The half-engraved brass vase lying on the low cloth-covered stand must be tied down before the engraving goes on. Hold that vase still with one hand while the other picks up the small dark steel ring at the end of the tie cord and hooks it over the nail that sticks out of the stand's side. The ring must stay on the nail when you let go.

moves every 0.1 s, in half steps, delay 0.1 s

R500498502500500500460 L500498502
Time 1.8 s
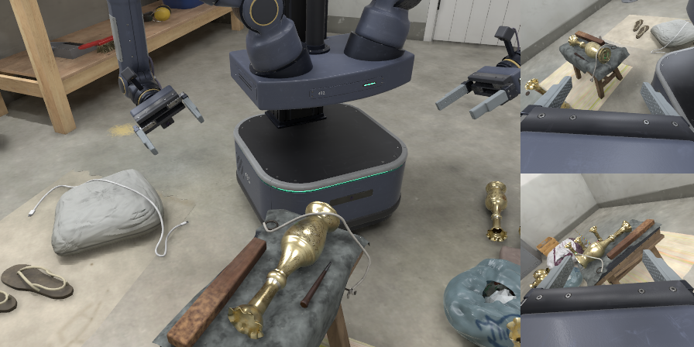C534 R453609453554520418419538456110e426519499 L599601456415543470481528594110e653513521

R506504501500500502460 L488502497502496499500
R514514503497498503460 L471508491507490496500
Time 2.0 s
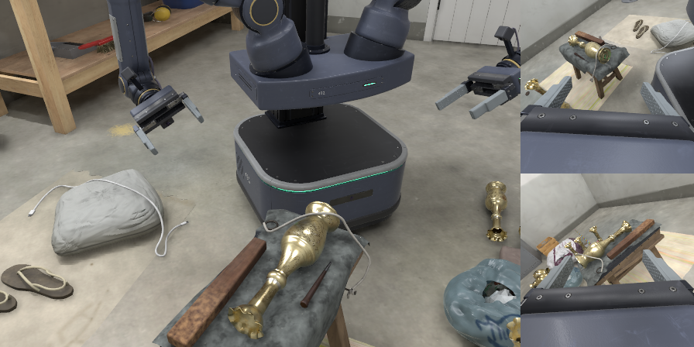C534 R453609453554521418419537456110e426519499 L598601456415543469480528594110e653513521

R524526504495496505500 L450514486512482491500
R530536503494496509500 L435516480517476488500
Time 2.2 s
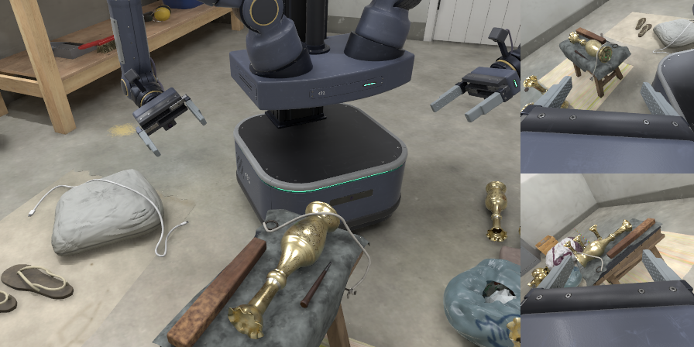C534 R455612453555520419418535454095e424522499 L593603455418547466475525594110e651512519

R536540504494494509460 L427520479520474486500
R536540504494494509466 L427522479520474484500
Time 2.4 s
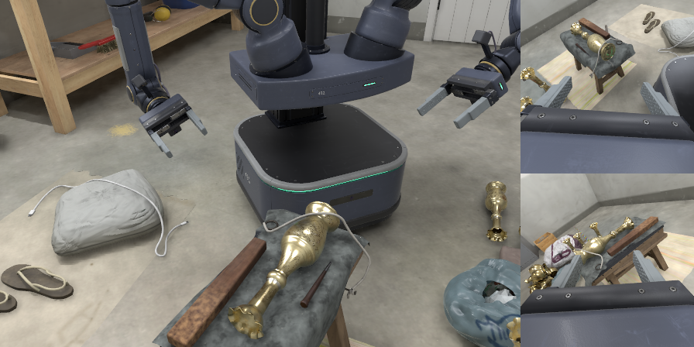C534 R458615453555520419418532453073e423524498 L587604453423552463469520593110e649511518

R534540502493494511500 L428522481520474484500
R534540502493496511500 L428522481520474486500
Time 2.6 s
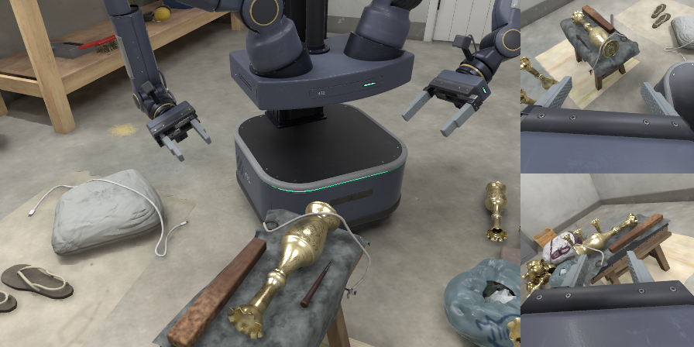C534 R463620454556520420418527449046e421531497 L578608450431561460460514590110e644509513

R534538502492496508500 L431524480520474486500
R536538502494494509500 L429524479520474486500
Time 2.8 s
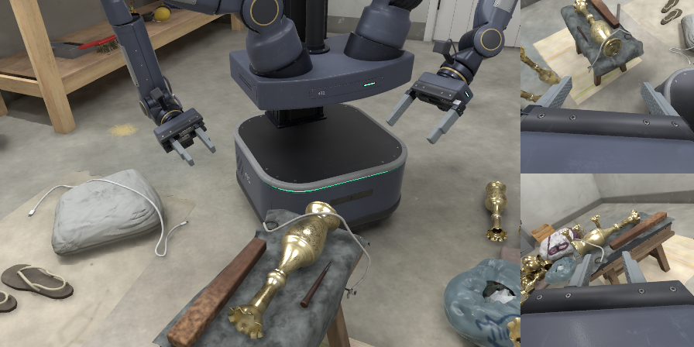C534 R466625454557520420418523448046e419536496 L570610448438567458452510587110e641511508

R537538500493494511500 L430524482520474484500
R537538499493494511500 L432526482520472484500
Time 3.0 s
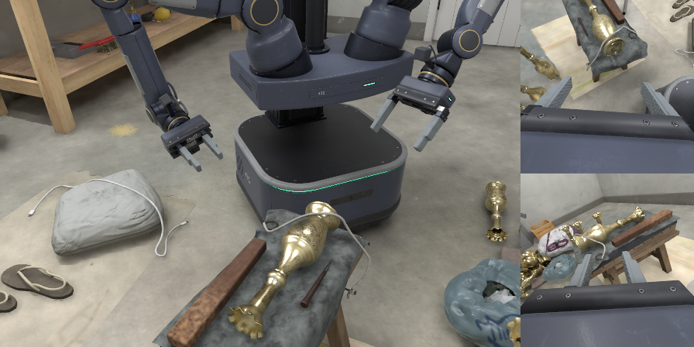C534 R469628454558520421418520446046e419539496 L564612446444571458447507584110e640512505

R537538499494494509500 L433528480520472486500
R538536497494496509500 L433528478520474486500
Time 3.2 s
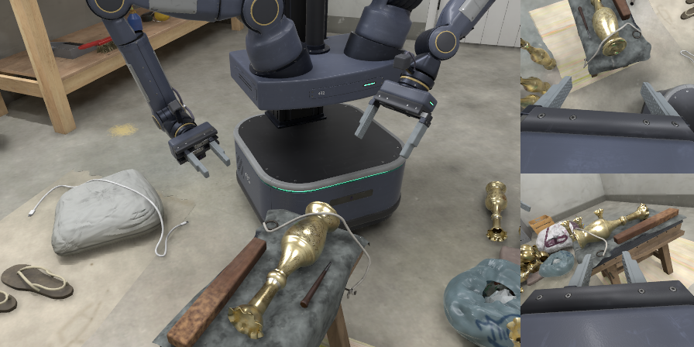C534 R474633453559520422419515443046e418546494 L556616444454579459437503577110e636520496

R538538497493496511500 L431532478520474486500
R536536494493494511500 L435534479520474486500
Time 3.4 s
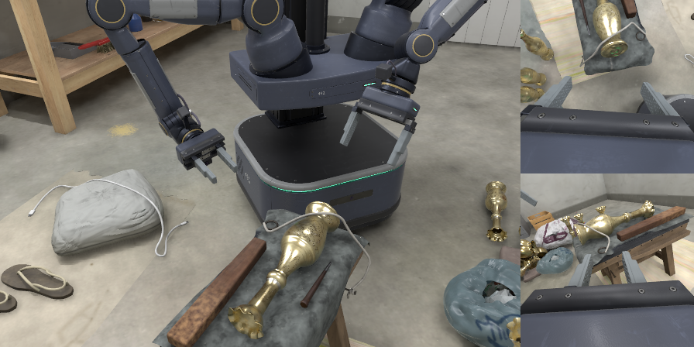C534 R478637453559520422419511442046e417552493 L548619441462584461430501572110e627522489

R539536491493494511500 L437540479520472486500
R540532489494496509500 L441544480520474484500
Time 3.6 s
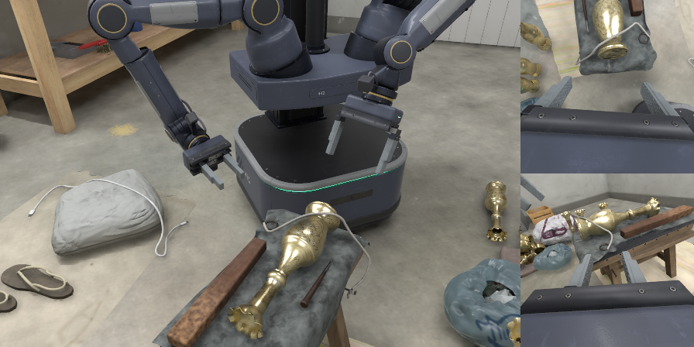C534 R482641452560521423420506440046e418556492 L542624439470588464423500564110e618525484

R536528488494496509500 L453546483518476486500
R529522488494496507500 L468544486513480489500
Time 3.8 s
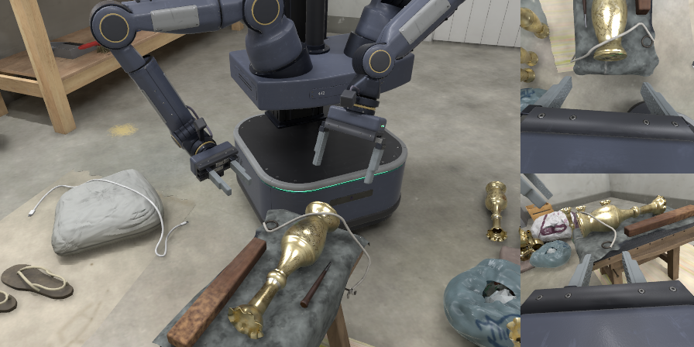C534 R486644450560521423421503439046e418561490 L536629437478592469418500557110e608529479

R520514492 L486530490508488494500
R509504498500498502500 L495512497
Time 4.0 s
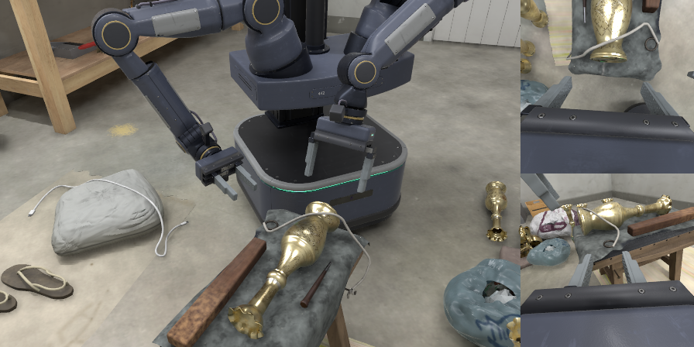C534 R488646449561521423422501438046e419564489 L534633436482594471415500553110e604532477

L500500500500498500500
hold
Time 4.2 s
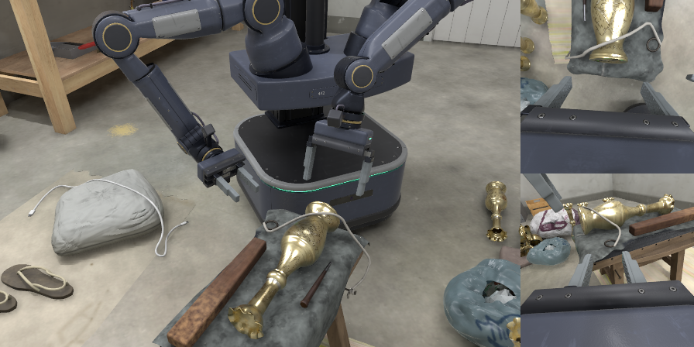C534 R488646449561521424422500437046e419564489 L534633436482594471415500552110e604533477

hold
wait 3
L502498500
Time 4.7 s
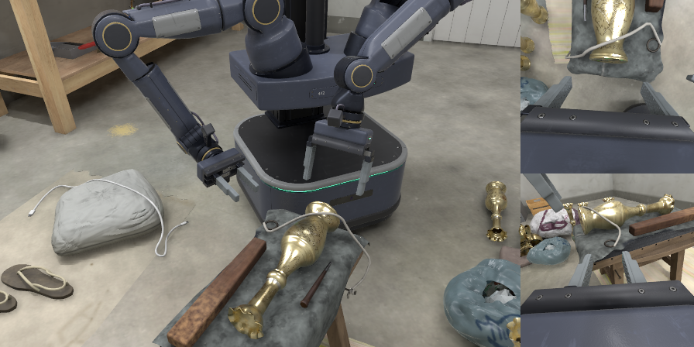C534 R488646449561521424422500437046e419563489 L534633436482594471415500552110e604532477

R501496502
hold
L500498500
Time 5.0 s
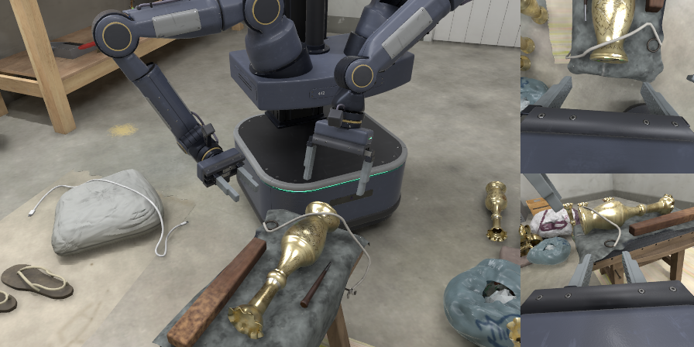C534 R488646449561521424422500437046e419563489 L534633436482594471415500552110e604532477

hold
R503500497498500500500 L500502500500500500482
R513504480495502497500 L497516497
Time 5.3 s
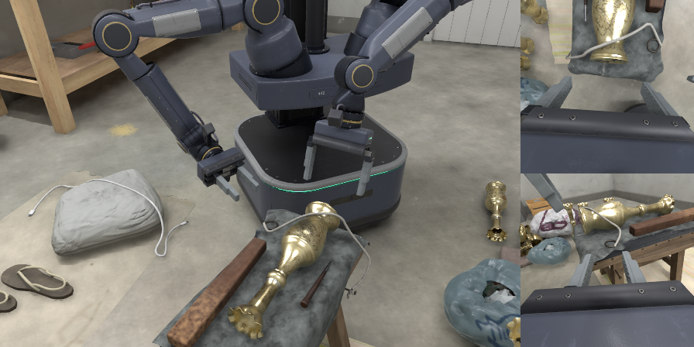C534 R488646449561521424422500437046e419563489 L534633436482594471415500552110e604532477

R525508465491504494500 L494532492
R532510452489504493500 L491542488
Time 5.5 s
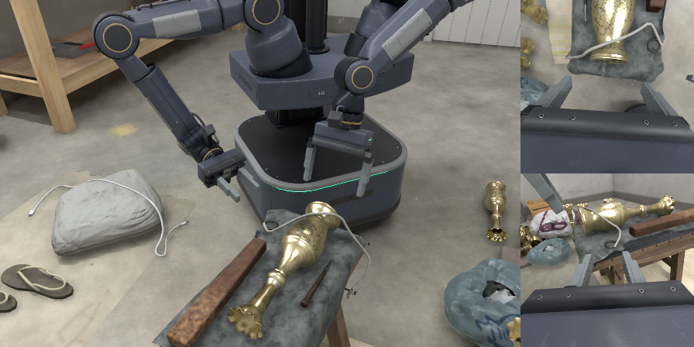C534 R489646448561519423422500438046e419565489 L534634435482594471415500552110e603533477

R537510449489504493500 L489546485
R537510447489504493500 L487542478
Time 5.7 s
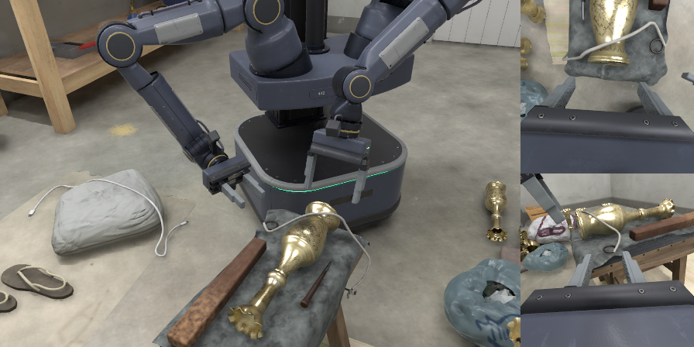C534 R493648441560514421421500439046e421572486 L533640434482594471415500552092e600539475

R537510449490504491500 L484536474
R529508457491504494500 L482526473
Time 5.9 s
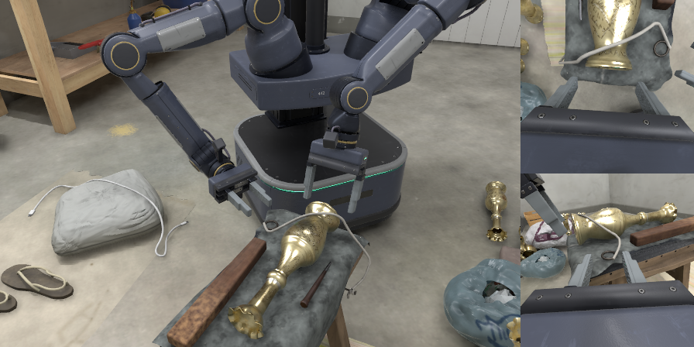C534 R497649436559509420420500440046e424578484 L531645431482594471415500552092e598543474

R521506472495504497500 L485516476
R514504483497502497500 L490506481
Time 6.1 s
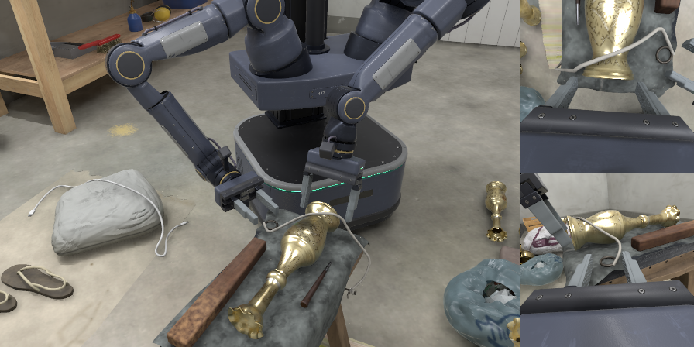C534 R500650431559505419419500441046e425581482 L529647428482594471415500552092e596546473

R509504490 L493502488500500500460
R505506495498500500500 L495498495500500500460
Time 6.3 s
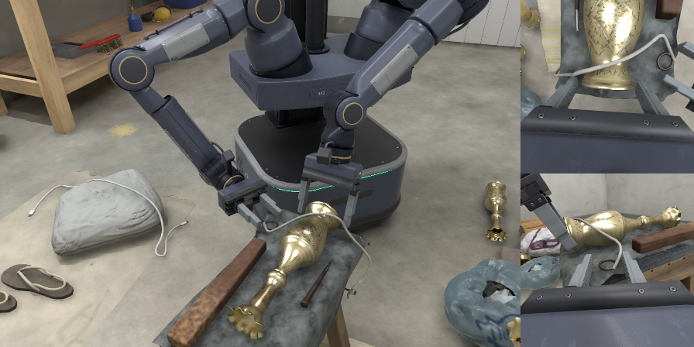C534 R501651430558504419419500442046e426582482 L528648427482594471415500552092e595548473

R502508499 L498498500500500500460
hold
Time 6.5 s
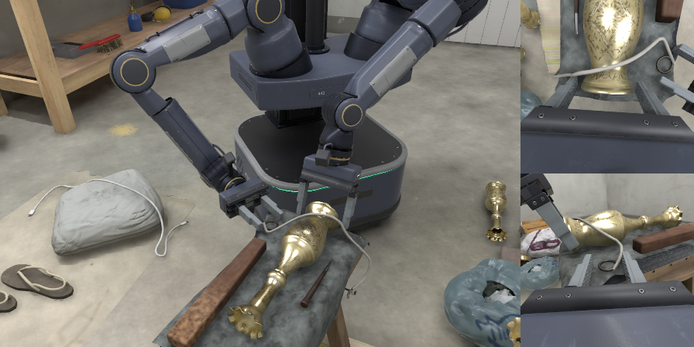C534 R502652429558503419419500442046e427584482 L528648426482594471415500552092e595548473

R500502500
L502500500498500500460
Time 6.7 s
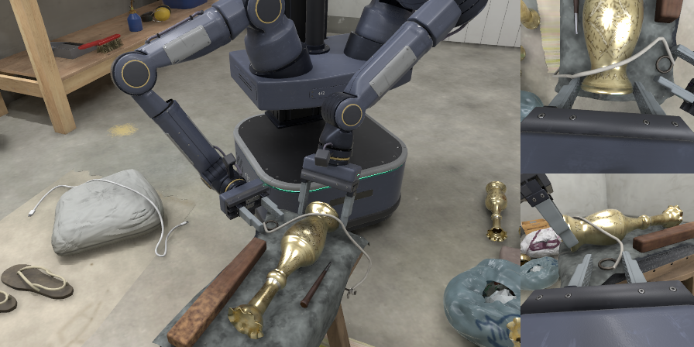C534 R502652429558503419419500442046e427584482 L528648426482594471415500552076e595548473

L502500500498500500490
L500498500500500500490
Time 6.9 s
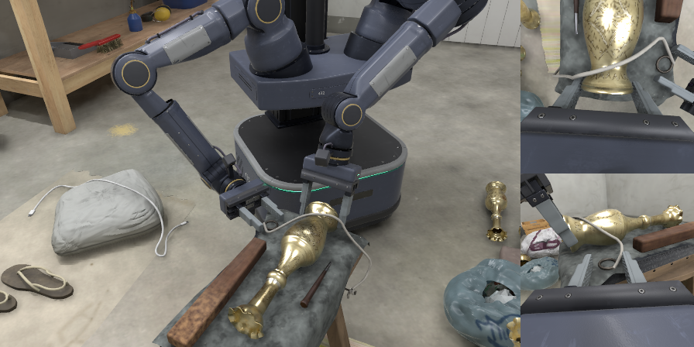C534 R502652429558503419419500442046e427584482 L528648426483594471415500552076e595548473

L500498500500500500490
hold
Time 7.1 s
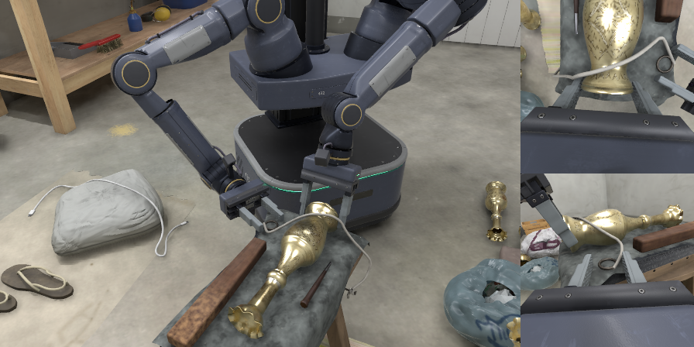C534 R502652429558503419419500442046e427584482 L528648426483594471415500552076e595548473

hold
hold
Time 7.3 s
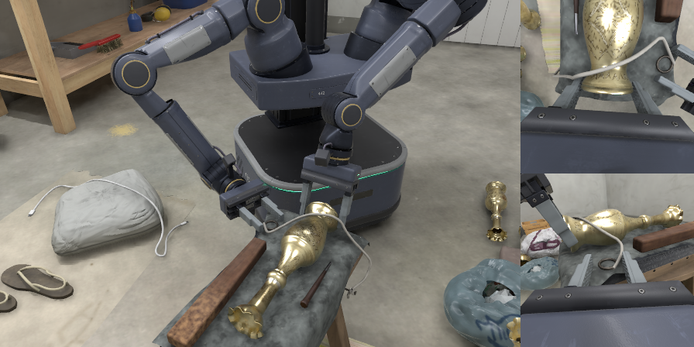C534 R502652429558503419419500442046e427584482 L528648426483594471415500552076e595548473

hold
hold
R500502500500500502494
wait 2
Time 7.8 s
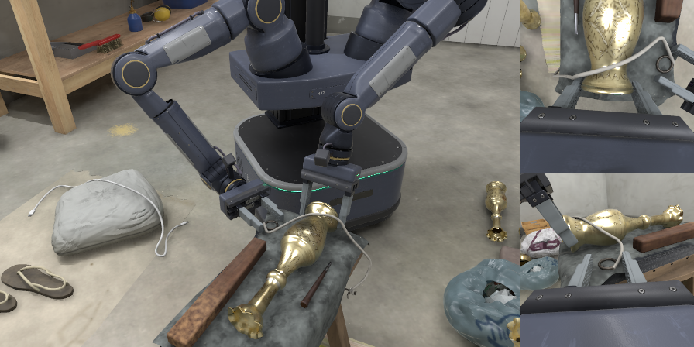C534 R502652429558503419419500442045e427584482 L528648426483594471415500552076e595548473

hold
R498500501500502502494
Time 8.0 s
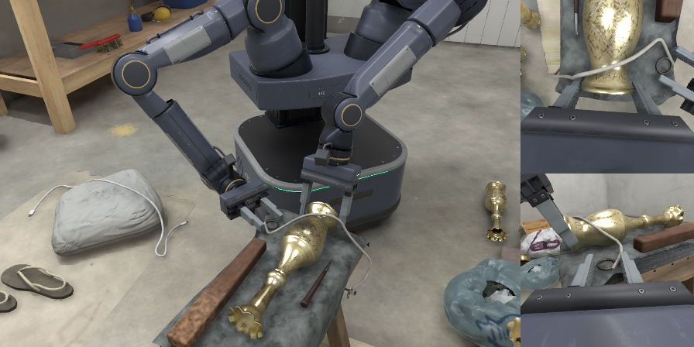C534 R502652429558503419419500442040e427584482 L528648426483594471415500552076e595548473

hold
R498502500500500500494
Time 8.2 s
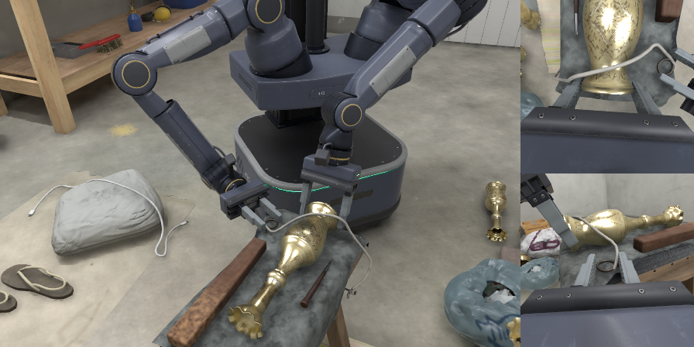C534 R502652429558503418418500442035e427584482 L528648426483594471415500552076e595548473

hold
R500502500501500502494
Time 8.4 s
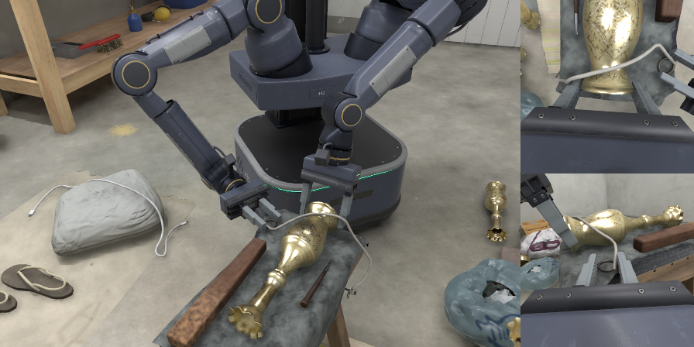C534 R502652429558502419419500442031e427584482 L528648426483594471415500552076e595548473

hold
R498500501500500502494
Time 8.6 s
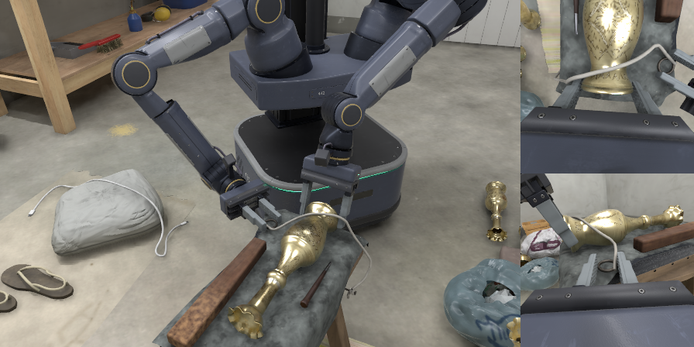C534 R502652429558503419419500442031e427584482 L528648426483594471415500552076e595548473

hold
hold
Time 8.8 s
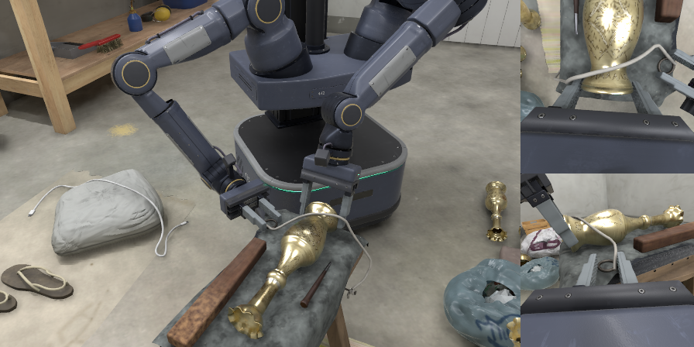C534 R502652429558503419419500442030e427584482 L528648426483594471415500552076e595548473

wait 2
R495494503506500510500
R491486504514498518500
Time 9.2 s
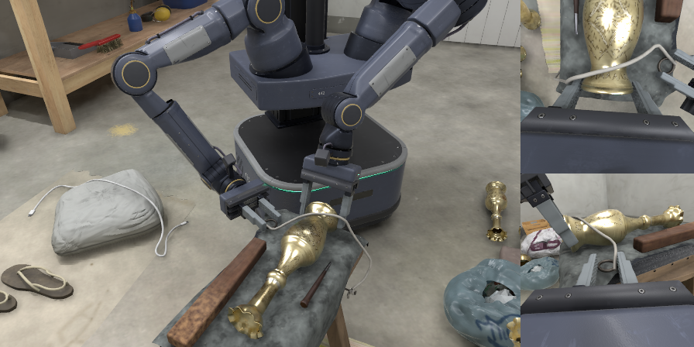C534 R502652429558503419419500442030e426582482 L528648426483594471415500552076e595548473

R486480509519494523500
R483482512521492525500
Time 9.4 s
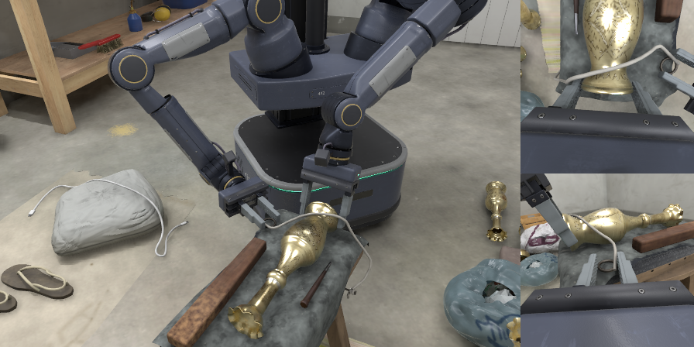C534 R501650430558513420419497441030e425574480 L528648426483594471415500552076e595548473

R477490517522492528500
R475498519522492528500
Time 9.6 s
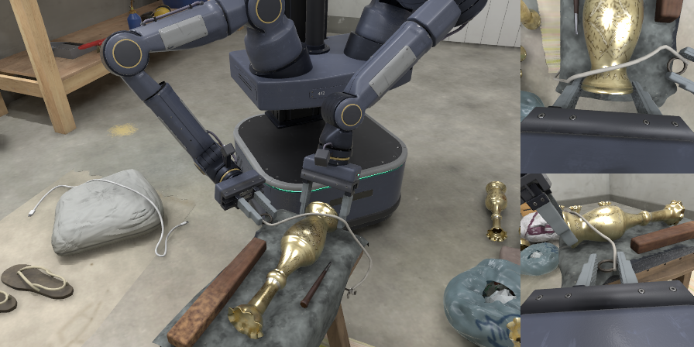C534 R499649431559524423422494438030e424565479 L528648426483594471415500552076e595548473

R477508519522492528500
R480516516522492528500
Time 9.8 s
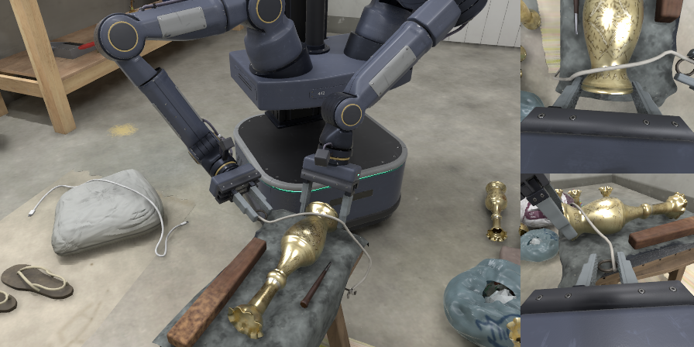C534 R496649433558536427424492435030e425557477 L528648426483594471415500552076e595548473

R480522514522492528500
R483528510522494528500
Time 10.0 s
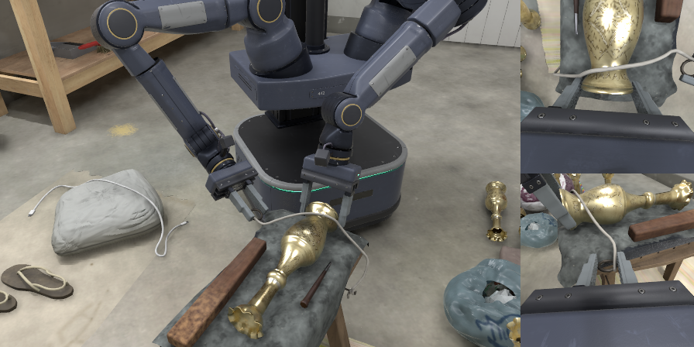C534 R494651435556548432427490433030e427552475 L528648426483594471415500552076e595548473

R488532507522494528500
R492534506522492528500
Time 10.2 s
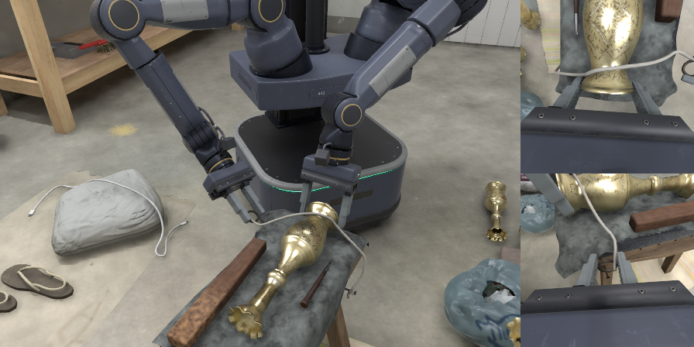C534 R492654435553556436429489431030e428550473 L528648426483594471415500552076e595548473

R493534504522492528500
R495534503522494528500
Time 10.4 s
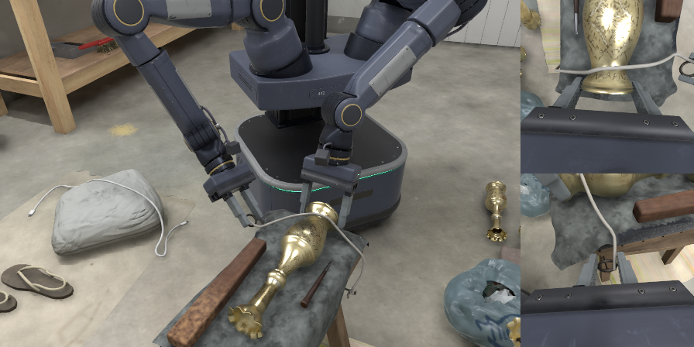C534 R491657436549566443432487428030e431547469 L528648426483594471415500552076e595548473

R498534500522494528500
R500536500522492528500
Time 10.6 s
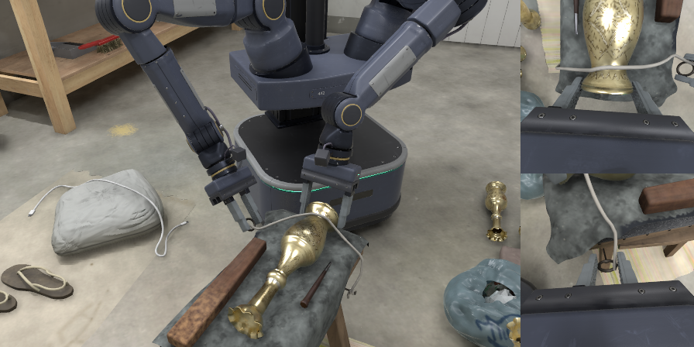C534 R491662436542577451436487424030e440544461 L528648426483594471415500552076e595548473

R500536500522492528500
R500534498522494528500
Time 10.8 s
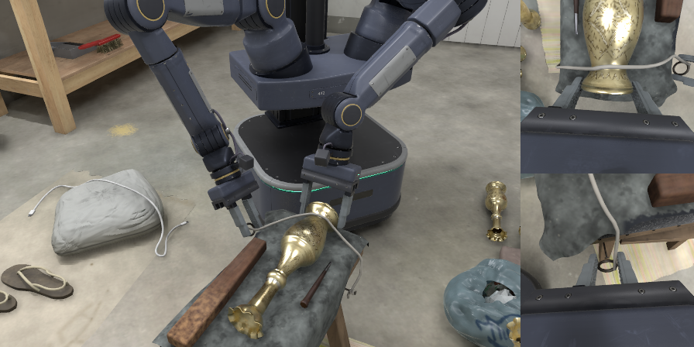C534 R491665436537582457439487422030e444543458 L528648426483594471415500552076e595548473

R503528497519494525500
R500518498514496520500e586492459
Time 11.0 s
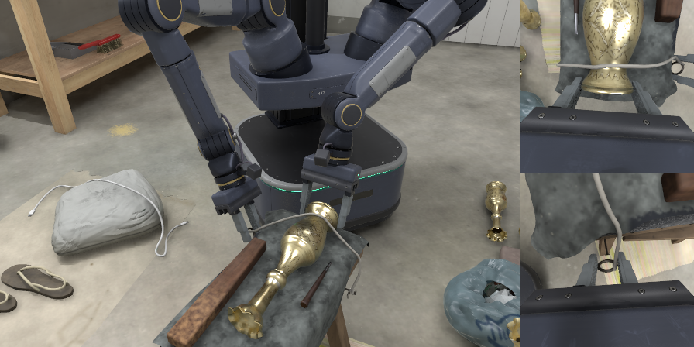C534 R491670436528590467442488419030e458541449 L528648426483594471415500552076e595548473

R500510500507498512500
R500502500503500505500
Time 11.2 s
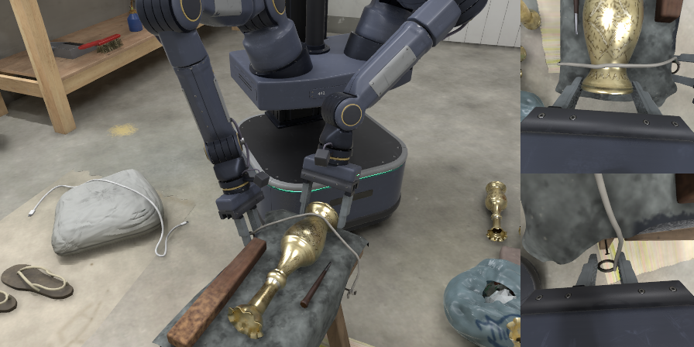C534 R491672436523593471444488418030e465540446 L528648426483594471415500552076e595547473

hold
hold
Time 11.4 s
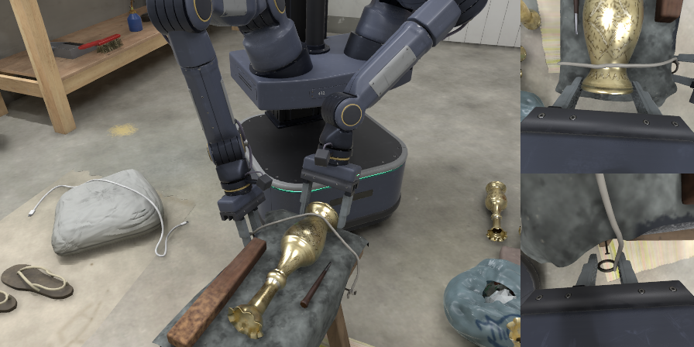C534 R491672436522593472444488418030e465540446 L528648426483594471415500552076e595547473

R502508499506498510500e552498481
R503516495514498520500e602494469
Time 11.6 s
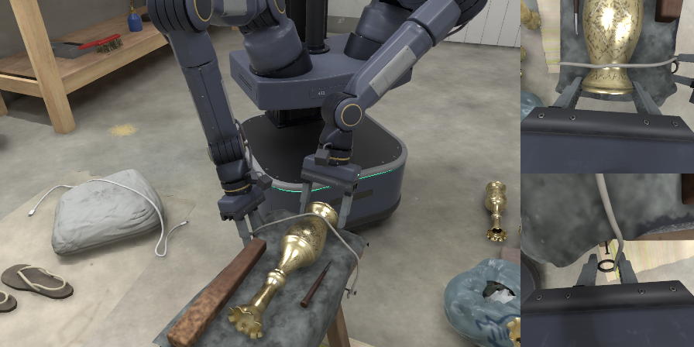C534 R491672436521594472444488418030e469540444 L528648426483594471415501552076e595547473

R506518493517500525500e629498469 L501498502500500502500
R503516495514500526500e620504479
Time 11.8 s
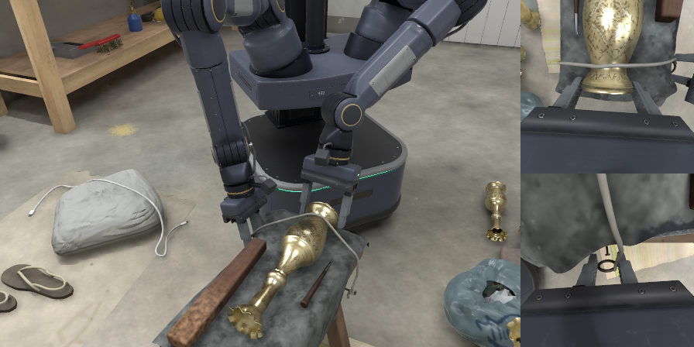C534 R492674435514596478446489416030e481540441 L528648426482594471415500552076e595547473

R503512497508500518500e589508488 L500498500
R503510497e545512494
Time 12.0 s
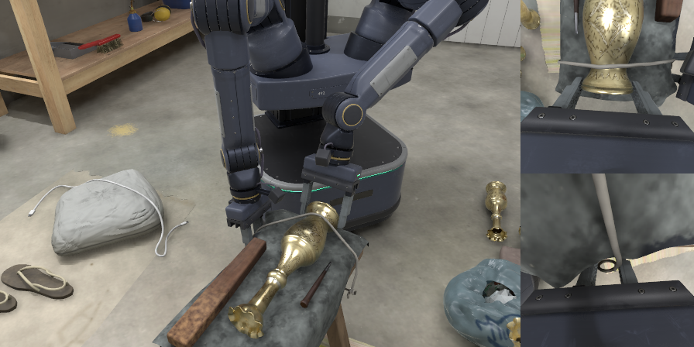C534 R492676435508598482447489416030e487540440 L528648426482594471415500552076e595548473

R505508495499500498500e505512497
R508506494494500490500e484512498
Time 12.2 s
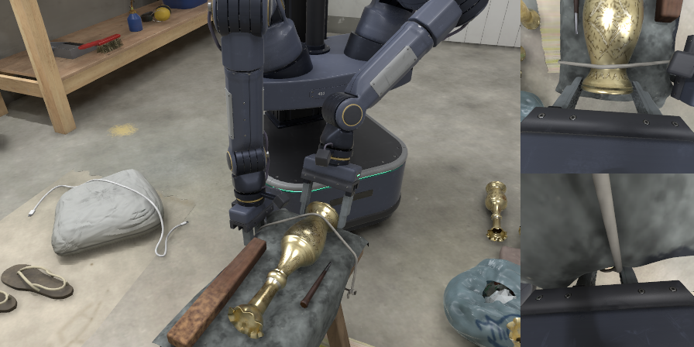C534 R492677434504598483447488416031e492541439 L528648426482594471415500552076e595548473

R511502496493500488500
R513500497493500488500
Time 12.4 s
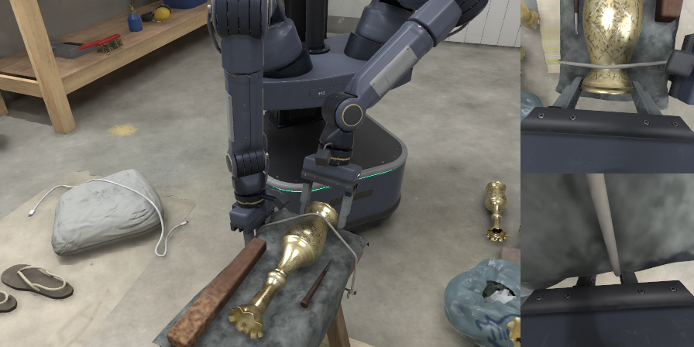C534 R493678433508598481447488416030e490542439 L528648426482594471415500552076e595548473

R513500497493500488500
R513500499493500488500e477514501
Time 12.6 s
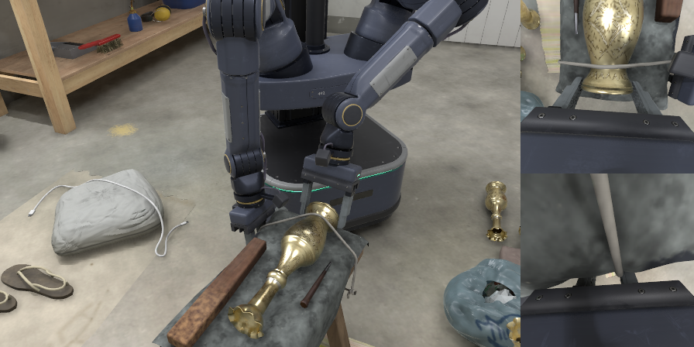C534 R494678433511597479446488416030e489543439 L528648426482594471415500552076e595548473

R508500502494500490500e484508500
hold
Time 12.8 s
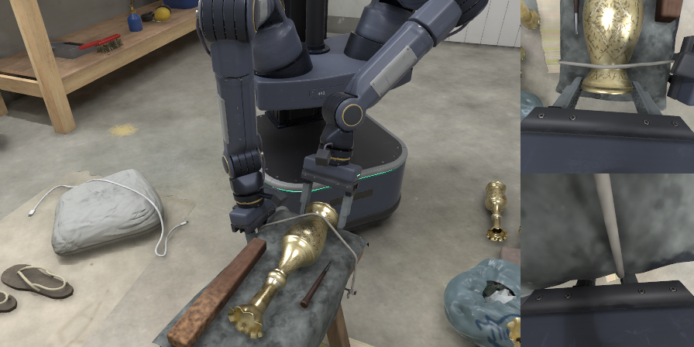C534 R496678433516596476446488417030e486544439 L528648426482594471415500552076e595548473

hold
hold
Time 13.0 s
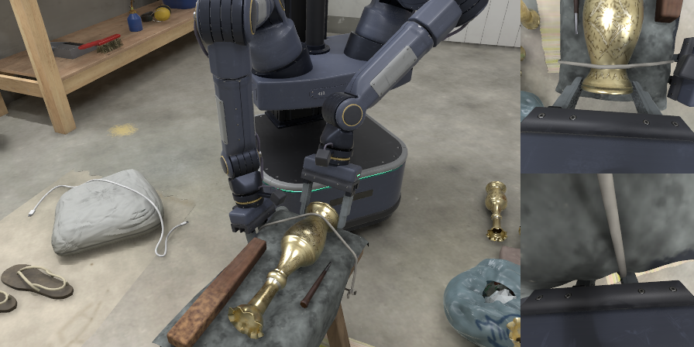C534 R496678433517595475446488417030e485544439 L528648426482594471415500552076e595548473

R502498500500500500510
R503498503
hold
